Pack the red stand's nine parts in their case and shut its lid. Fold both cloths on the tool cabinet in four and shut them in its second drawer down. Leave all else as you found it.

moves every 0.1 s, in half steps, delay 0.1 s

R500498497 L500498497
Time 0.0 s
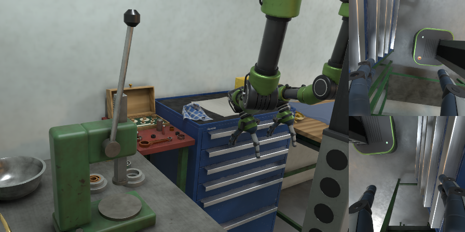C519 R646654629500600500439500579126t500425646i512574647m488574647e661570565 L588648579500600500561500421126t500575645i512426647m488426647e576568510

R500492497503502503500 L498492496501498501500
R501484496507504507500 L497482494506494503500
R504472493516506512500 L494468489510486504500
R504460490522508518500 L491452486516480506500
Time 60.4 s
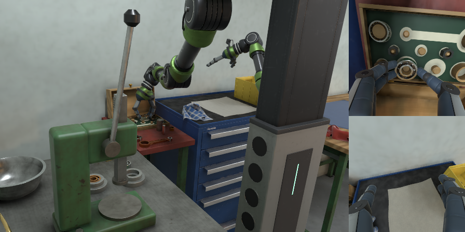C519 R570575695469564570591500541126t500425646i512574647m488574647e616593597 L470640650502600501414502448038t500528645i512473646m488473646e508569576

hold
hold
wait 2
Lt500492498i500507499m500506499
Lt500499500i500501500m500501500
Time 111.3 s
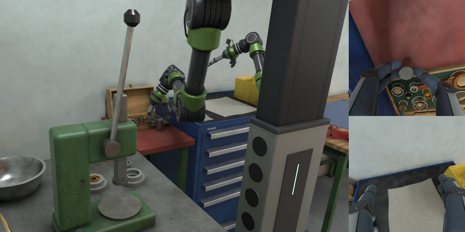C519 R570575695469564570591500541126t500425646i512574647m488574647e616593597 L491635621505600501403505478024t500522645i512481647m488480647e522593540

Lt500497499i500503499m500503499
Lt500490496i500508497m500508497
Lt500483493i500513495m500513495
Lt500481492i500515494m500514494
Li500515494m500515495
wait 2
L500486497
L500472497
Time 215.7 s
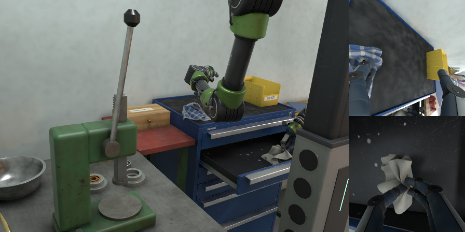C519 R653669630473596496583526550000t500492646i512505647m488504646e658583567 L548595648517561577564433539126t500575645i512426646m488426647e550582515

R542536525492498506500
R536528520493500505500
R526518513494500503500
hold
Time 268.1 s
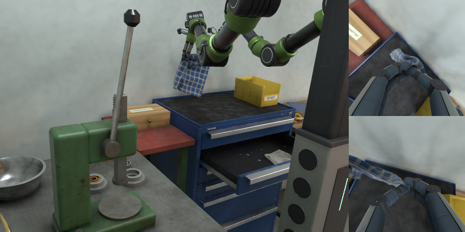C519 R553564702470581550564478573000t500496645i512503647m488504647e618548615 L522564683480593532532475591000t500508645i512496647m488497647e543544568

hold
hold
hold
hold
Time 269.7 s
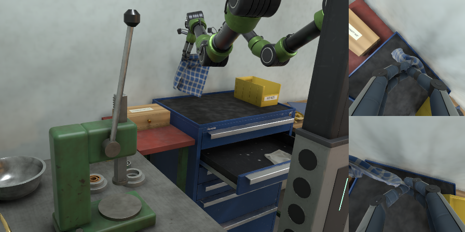C519 R553564702470581550564478573000t500496645i512503647m488504647e618548615 L522564683480593532532475591000t500508645i512496647m488497647e543544568

R497506500 L497506500
R496514504 L496514504501502501500
R496526510500498500500 L493526510503504503500
R496534513 L493536513503506503500
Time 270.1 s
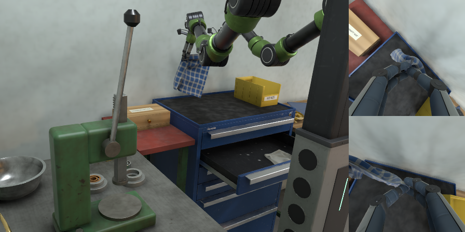C519 R553565703470581550564478573000t500496645i512503647m488504647e618548615 L521565684480592532532475591000t500508645i512496647m488497647e543543568

R502538510 L499540510503506503500
R507538501501498499500 L506540500500506503500
R517536488 L517536488499506501500
R525532476500498497500 L525534476497508500500
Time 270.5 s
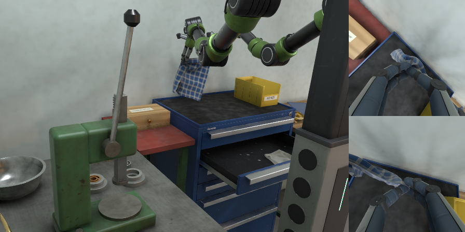C519 R553571705470581550563478574000t500496645i512503647m488504647e618548616 L521571686480592534535475590000t500508645i512496647m488497647e542544568

R529532469 L530530471496508499500
R531530466497498497500 L531530466494508500500
R531532466 L531530466493506499500
R531530466497498497500 L531532466493506499500
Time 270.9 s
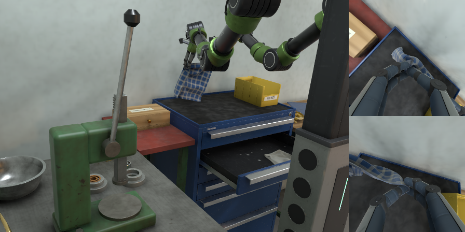C519 R557576701470582549563478575000t500496645i512503647m488504647e621553612 L525576682481593533539476589000t500508645i512496647m488497647e544548565

R530530468 L531532466493506499500
R531532466498498496500 L533532465493508499500
R531530466 L533530465494508500500
R531530466 L533530465493508499500
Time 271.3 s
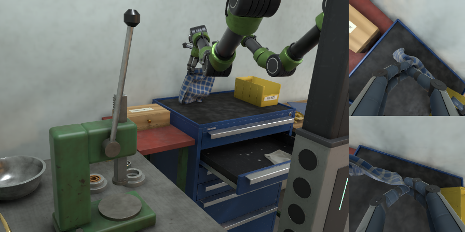C519 R562581697471583548562478576000t500496645i512503647m488504647e624558608 L530582677482594530542480588000t500508645i512496647m488497647e546553561

R531530466497498497500 L533530465493506499500
R533530468 L531532466493506499500
R533532468497498497500 L531532466493508499500
R531532466 L531532466494508497500
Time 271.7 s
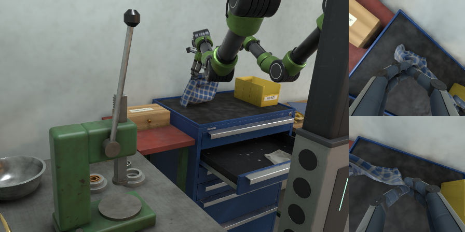C519 R567587692471584547561478576000t500496645i512503647m488504647e627563603 L535587672484595527545483587000t500508645i512496647m488497647e548557558

R530532468498498496500 L531532466493508496500
R530532468 L531530466493508496500
R530532468496498496500 L530532465491508497500
R531532466 L531530466491508497500
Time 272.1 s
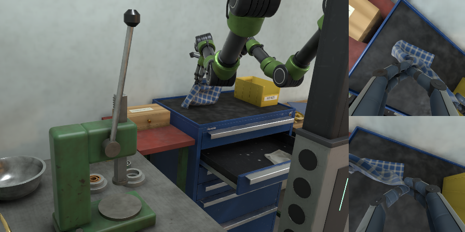C519 R572592687472584546560478577000t500496645i512503647m488504647e630568599 L541592667486596524549486586000t500508645i512496647m488497647e550560554

R530532468496500496500 L531532466491508497500
R530532468 L531532466491508497500
R530532468497498497500 L530530465493508496500
R530532468496498496500 L530532465493508496500
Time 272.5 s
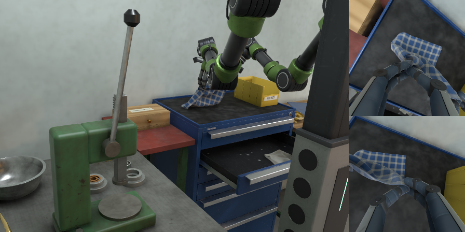C519 R577597682473586544559478578000t500496645i512503647m488503647e633571594 L546598662488597520553489584000t500508645i512496647m488497647e551563551

R530532468 L530532465491510497500
R530532468497498494500 L531532466491510497500
R531534466 L531532466491508497500
R530532468497498497500 L531532466493508496500
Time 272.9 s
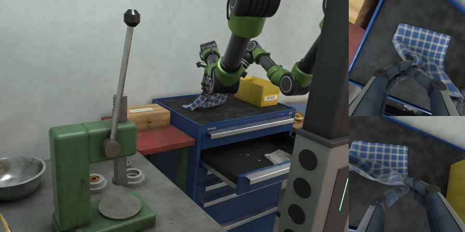C519 R582603677475587542558479579000t500496645i512503647m488503647e636574590 L550603657491598516557492582000t500508645i512496647m488497647e553566548

R528532466497498497500 L530530465493508496500
R528530466497498497500 L530532465493508496500
R530532465497498497500 L530530465493508496500
R531530466497498497500 L530530465493508496500
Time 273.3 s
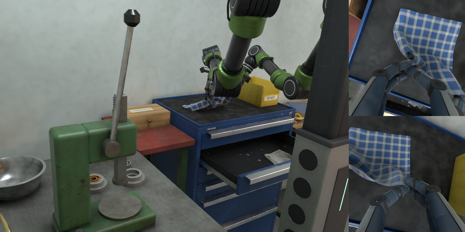C519 R587609672476588540557479580000t500496645i512503647m488503647e639577585 L555608652493599512560494580000t500508645i512496647m488497647e554568545

R531532466496498496500 L531532463493508496500
R530530465 L531532463493510496500
R530530465497498497500 L530532465493510496500
R530530465497498497500 L530532465491508495500
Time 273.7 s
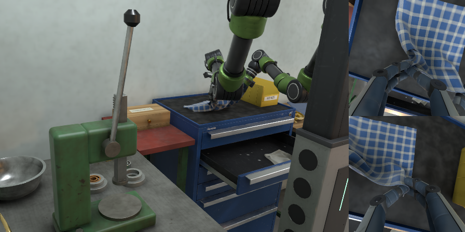C519 R592614667477589538555480581000t500496645i512503647m488503647e641579580 L560613646496600509564496577000t500508645i512496647m488497647e555570542

R530530465497498494500 L530530465491508495500
R530530465 L530530465493508496500
R530530465498498496500 L530530465493508496500
R530530468497498497500 L531530466493508496500
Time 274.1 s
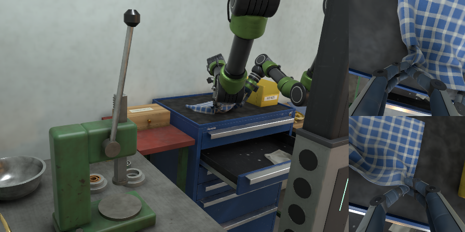C519 R597619662478590537554480582000t500496645i512503647m488503647e644581574 L565619641498600504567498574000t500508645i512496647m488497647e556572539

R526526469 L527526471494508497500
R519520477 L520520475494506497500
R512512484499500499500 L512514484
hold
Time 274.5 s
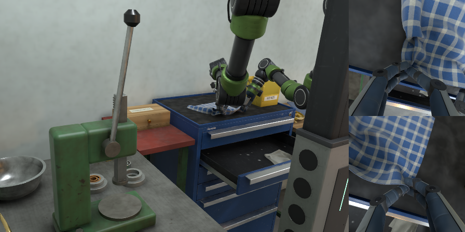C519 R601623657478591535553481582000t500496645i512503647m488503647e646583570 L570623637500600501570500571000t500508645i512496647m488497647e557573537

hold
hold
hold
hold
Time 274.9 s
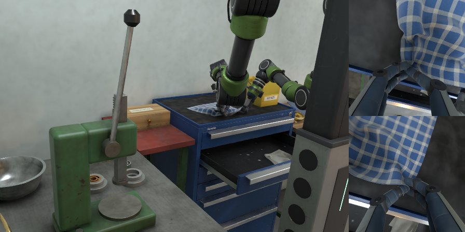C519 R602624657479591535553481582000t500496645i512503647m488503647e646583569 L571624636500600500570500571000t500508645i512496647m488497647e557573537

hold
hold
L498498496
R500498497
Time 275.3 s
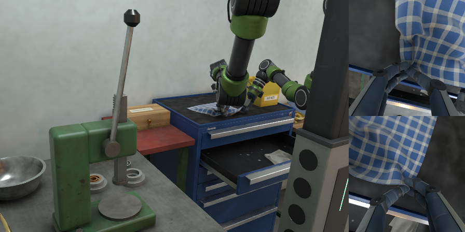C519 R602624657479591535553481582000t500496645i512503647m488503647e646583569 L571624636500600500570500571000t500508645i512496647m488497647e557573537

hold
hold
hold
R500500497499500499500 L500504497500504500500
R500504497 L500510497501506501500
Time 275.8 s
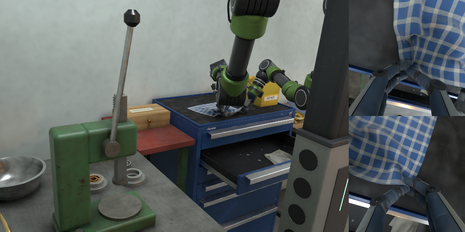C519 R602624657479591535553481582000t500496645i512503647m488503647e646583569 L570624636500600500571500571000t500508645i512496647m488497647e557573537

R500506497497500497500 L500514497503508500500
R500506497497500497500 L500516497503508500500
R500506497497500497500 L500518497501508499500
R498506496497500497500 L497516497500508500500
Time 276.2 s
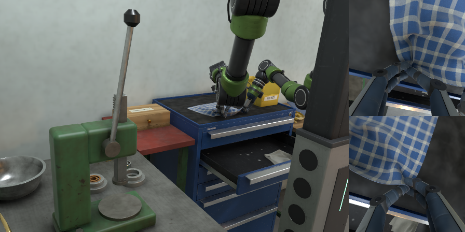C519 R602625657480592533553482583000t500496645i512503647m488503647e646583570 L571627636500600500573499568000t500508645i512496647m488497647e557573537

L499512499
R500502497499500499500
L500502497
hold
R500498497
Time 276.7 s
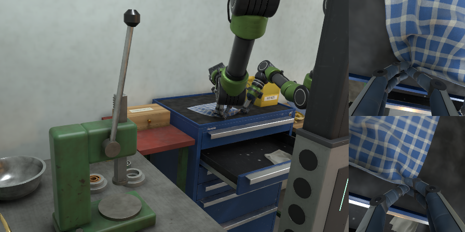C519 R602626657481593532553482583000t500496645i512503647m488503647e645582570 L570628636500600500575500566000t500508645i512496647m488497647e557573537

hold
Lt500475485m500520489
L497500494t500485491i500511493m500510493
L495500493500502500500t500505498i500491499m500491499
L493500493t500519501i500481500m500481500
L493500493t500522502i500478501m500477501
L493498493501502499500t500518502i500479501m500480501
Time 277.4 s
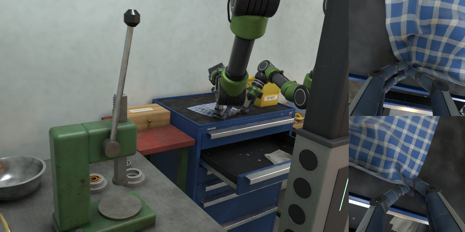C519 R602626657481593532553482583000t500496645i512503647m488503647e645582570 L570629635500600500576500565005t500513644i512490646m488490645e557573537

L494500492t500511500i500484500m500487500
L494502492500504500500t500506500i500488500m500491500
L493502493i500492500
L493500493t500500499i500496500m500497500
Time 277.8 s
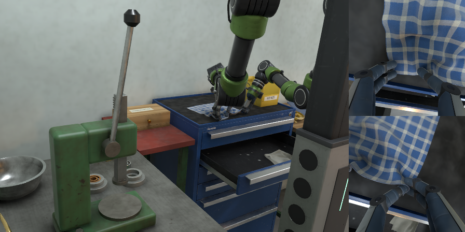C519 R602626656481593532553482583000t500496645i512503647m488503647e645582570 L569629635501600501576499564044t500531645i512470646m488471646e556574536

L493500493500502500500t500493499i500506500m500505500
L491500492t500485496i500513498m500511498
L491500492t500479493i500519496m500517496
L493500493501502499500t500484495i500515497m500514497
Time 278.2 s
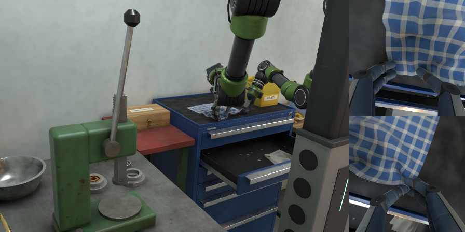C519 R602626657481593532553482583000t500496645i512503647m488503647e645582570 L568629634500600500577500563036t500526644i512472646m488473646e556574536

L493498493t500510503i500494502m500493502
L494498492500504500500t500516506
L494498492
L494500492i500494501
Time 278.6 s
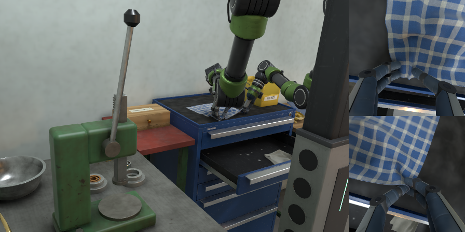C519 R602626657481593532553482583000t500496645i512503647m488503647e645582570 L567629633501600501578499563028t500523644i512477645m488477645e556574535

L493502493500502500500i500496501m500496501
hold
Lt500501500i500497501m500497501
hold
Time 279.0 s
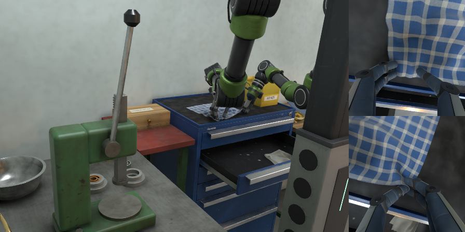C519 R602626656481593532553482583000t500496645i512503647m488503647e645582570 L566629633500600500579499562039t500529646i512473646m488473646e555574535

L498502496i500497501
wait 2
Rt500522487i500482490m500483491
Rt500505495i500498496m500498496
Rt500485500i500517500m500516500
Rt500480501i500523500m500516500
Rt500475502i500523500m500522501
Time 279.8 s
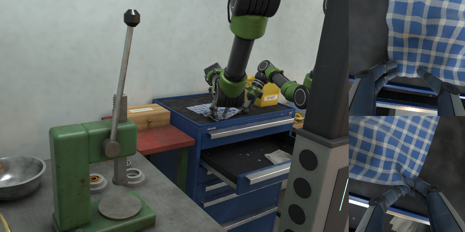C519 R602626657481593532553482583000t500494643i512506646m488507645e645582570 L566629632500600500579500561040t500529646i512472647m488472647e555574535

Rt500486501i500513500m500513501
Rt500495500i500504500m500507500
hold
hold
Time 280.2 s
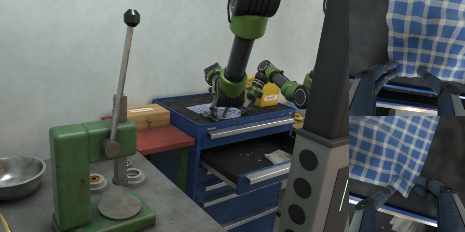C519 R602626657481593532553482583036t500473646i512526647m488526646e645582570 L566629632500600500579500561040t500529646i512472647m488472647e555574535

hold
R503498491
R508498486
R512498481
R512496481
R512496481
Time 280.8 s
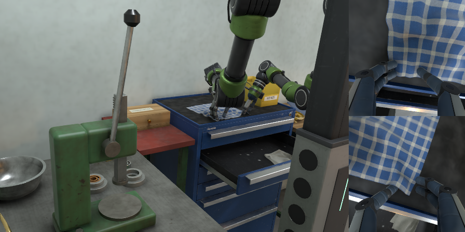C519 R603626655481593532553482583036t500473646i512526647m488526646e646583569 L566628632500600500579500561040t500529646i512472647m488472647e555574535

R512498481 Lm500499501
R508498486
hold
hold
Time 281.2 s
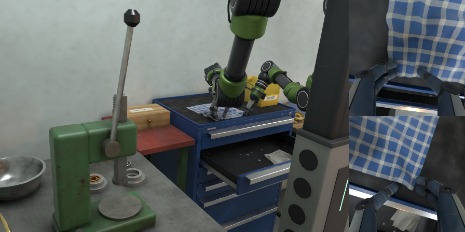C519 R605626652481593532553482583036t500473646i512526647m488526646e647583566 L566628632500600500579500561040t500529646i512472647m488472647e555574535

hold
Li500499500
hold
R500496497
R501484496 L500496497
R501468496 L500488497m500498500
R497448500499504501500 L500478497
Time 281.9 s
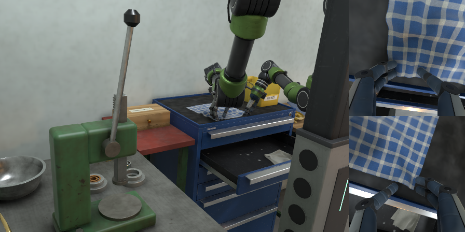C519 R605625652481593532553482583036t500473646i512526647m488526646e647583566 L566628632500600500579500561041t500529646i512471647m488472647e555574535

R490434505497508503500 L500468497i500501500m500500499
R481424515497516506500 L500462494503500500500
R473422527496522507500 L500458494m500501500
R466424534495526509500 L500456494501502501500
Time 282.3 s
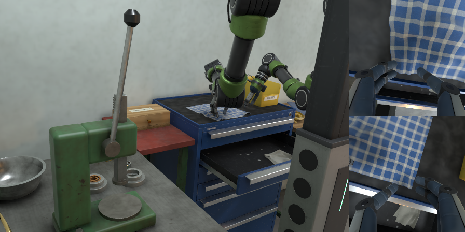C519 R603615654481593532558484580036t500473646i512526647m488526646e646583568 L566624632500600501579499561041t500529646i512472647m488471646e555574535

R462428538493526510500 L498456496503506503500
R456438544492528509500 L500456494503506503500
R449448549489528506500 L500454494504506504500
R443460553486528503500 L501456493503506503500
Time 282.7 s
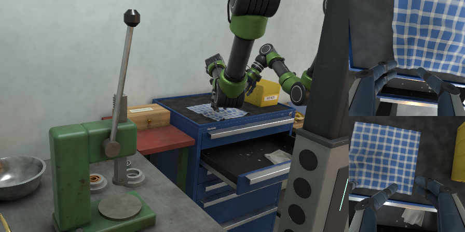C519 R597604661481593531570490571036t500473646i512526647m488526646e644581576 L566617632499600503580499559041t500529646i512472647m488472647e555575534

R436468555485528502500 L500456494503506503500
R433474558483528501500 L498456493503506503500
R434478556484526499500 L498458493504506504500
R444480549487522499500 L498464493503506503500
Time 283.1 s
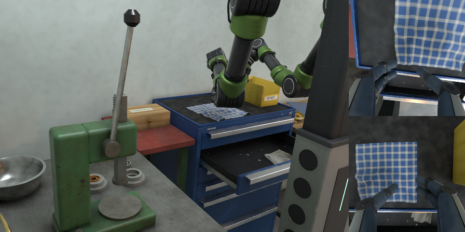C519 R588600670485596525580497560036t500473646i512526647m488526646e638575588 L566610631498600505582499557041t500529646i512472647m488472647e556575534

R455484537489518500500 L500470494503504503500
R471488522
R485492510
hold
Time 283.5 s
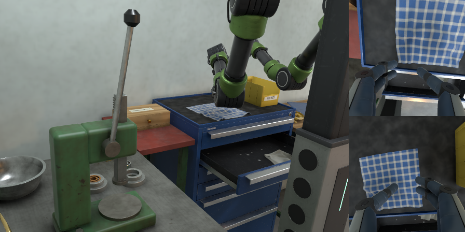C519 R581598676487597520585500552036t500473646i512526647m488526646e633570596 L566606631496600506584500555041t500529646i512472647m488472647e556574535

hold
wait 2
R498498496 L498498496
R498498493 L497498492 B501498500
R497498489 L497498489 B502497500
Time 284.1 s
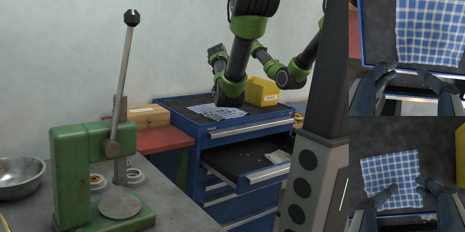C519 R581597677487597520585500552036t500473646i512526647m488526646e633569597 L566606631496600506584500555041t500529646i512472647m488472647e556574535

R497500486 L497498486 B503496500
R494500483 L495498485 B504495500
R492498479 L492498479 B505493500
R491498475 L489498476 B506492500
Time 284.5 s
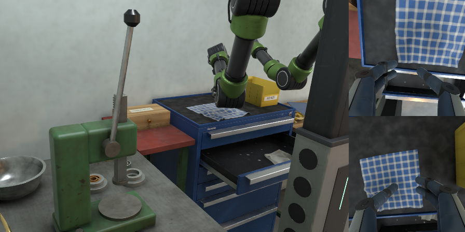C519 R581597677487597520585500552036t500473646i512526647m488526646e633570598 L566605631496600506584500555041t500529646i512472647m488472647e556575535

R490498472 L489500474 B506492500
R488498469 L489500471 B506491500
R487498467 L487500467 B507490500
R487498464 L487498464 B508489500
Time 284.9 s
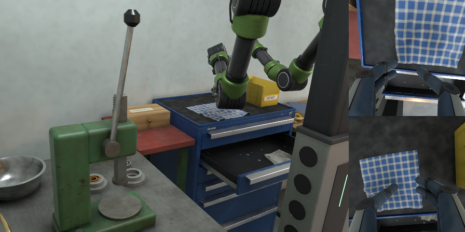C519 R581597677487597520585500552036t500473646i512526647m488526646e635571599 L566606632496600506584500555041t500529646i512472647m488472647e558577536

R486500462 L486498462 B509489500
R484500461 L484498461 B509488500
R483498460 L483500460 B509487500
R483498457 L483500457 B509487500
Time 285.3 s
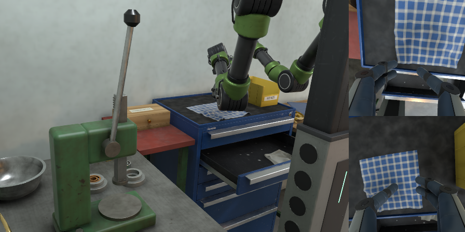C519 R581597678487597520585500552036t500473646i512526647m488526646e637573602 L566605632496600506584500555041t500529646i512472647m488472647e559579537

R484498455 L484498455 B509487500
R481498455 L484498455 B509487499
R481498455 L483498457 B510487499
R481498455 L483500457 B510487500
